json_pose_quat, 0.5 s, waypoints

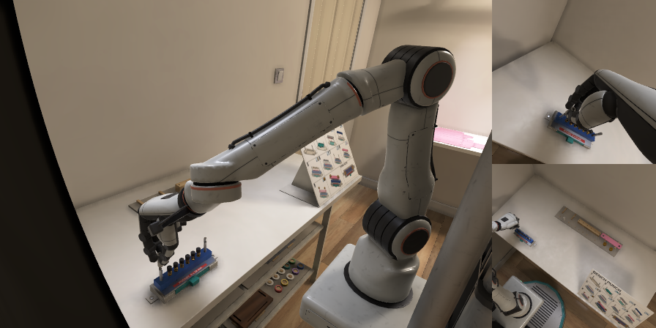R 453 396 924, 8 0 -100, 100 0 8, 2, tips 21 54 176, 34 76 178, 9 79 178, -14 61 79, -31 60 72. Base. Camera -19 693 1406, 57 -71 -41, -76 -65 7
{"arm": {"position": [0.453, 0.396, 0.924], "rotation": [0.027, 0.707, 0.706, 0.030], "gripper": 0.002, "thumb": [0.021, 0.054, 0.176], "index": [0.034, 0.076, 0.178], "middle": [0.009, 0.079, 0.178], "ring": [-0.014, 0.061, 0.079], "little": [-0.031, 0.060, 0.072]}, "base": [0.000, 0.000, 0.000]}

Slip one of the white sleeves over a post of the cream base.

{"arm": {"position": [0.454, 0.396, 0.917], "rotation": [0.027, 0.707, 0.707, 0.030], "gripper": 0.000, "thumb": [0.020, 0.064, 0.173], "index": [0.033, 0.074, 0.177], "middle": [0.009, 0.072, 0.175], "ring": [-0.015, 0.061, 0.080], "little": [-0.030, 0.059, 0.073]}}
